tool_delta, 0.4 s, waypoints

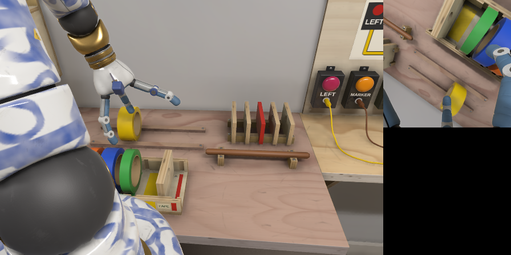R -147 369 562, 31 95 -4, -94 32 11, 142, tips 0 -112 126, 65 37 146, -65 37 147. Base. Camera 527, -2 58 82, 100 4 0

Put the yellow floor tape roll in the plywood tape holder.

R366547507503498496500t500501500i500500500m500500500 B500500500
